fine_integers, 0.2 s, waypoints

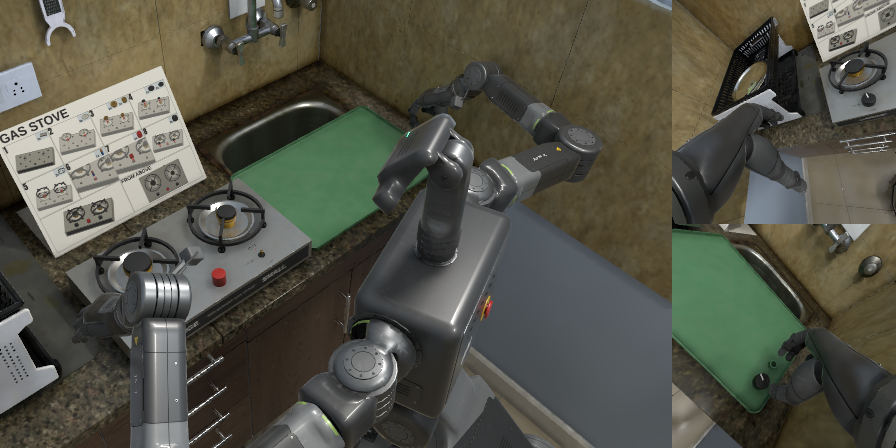R 230 -664 939, 1 1 -100, 100 -7 1, 47, tips 15 16 124, 24 78 126, 6 78 125, -10 41 66, -21 39 59. L 393 307 1112, 0 0 -100, -100 0 0, 96, tips 15 12 123, 21 -106 124, 4 -106 125, -13 -107 122, -28 -104 102. Base. Camera -129 724 2039, 27 -63 -72, -89 -45 6
23037,-66423,93870,-22969,-21414,-200,4688,1476,1586,12436,2405,7767,12563,613,7781,12529,-1019,4060,6629,-2120,3876,5947,39272,30744,111246,-22219,22209,-19,9600,1507,1201,12308,2108,-10566,12424,400,-10619,12530,-1252,-10691,12154,-2811,-10438,10221,0,0,0

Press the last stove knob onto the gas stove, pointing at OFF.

22562,-67546,91256,-23133,-21286,21,4677,1483,1595,12437,2389,7822,12586,610,7764,12525,-1023,4065,6649,-2085,3875,5940,39278,30719,111199,-22226,22211,-5,9600,1507,1201,12308,2108,-10566,12423,400,-10619,12530,-1252,-10691,12154,-2811,-10438,10222,-3,-8,0
